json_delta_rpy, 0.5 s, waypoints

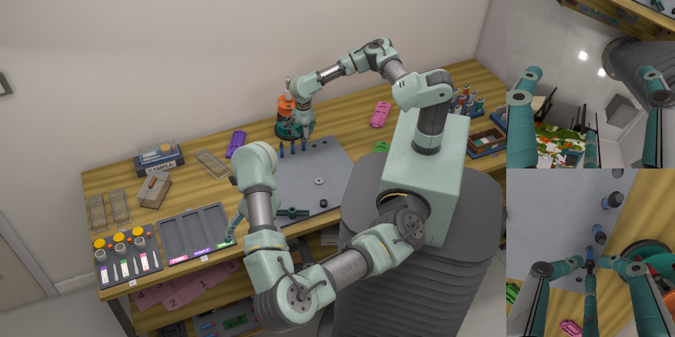R 467 -416 87, 0 0 -100, 50 -87 0, 26, tips 0 -21 147, 18 10 146, -18 11 147. L 338 302 463, 0 0 -100, 0 -100 0, 142, tips 0 82 147, 71 -41 147, -71 -41 147. Base. Camera 30 933 1429, 30 -61 -73, -93 -36 -8

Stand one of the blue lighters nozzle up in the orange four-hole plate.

{"right": {"position": {"x": -0.5, "y": 0.3, "z": -14.8}, "rotation": {"roll": 0.1, "pitch": 0.1, "yaw": 0.5}, "grip": 0.17, "thumb": {"thumb_x": 0.0, "thumb_y": 2.4, "thumb_z": 0.0}, "index": {"index_x": -1.4, "index_y": -1.0, "index_z": 0.5}, "middle": {"middle_x": 2.0, "middle_y": -1.1, "middle_z": 0.0}}, "left": {"position": {"x": -0.1, "y": 0.0, "z": 0.0}}, "base": {"forward": -0.1, "left": -0.2, "turn_left": 0.0}}
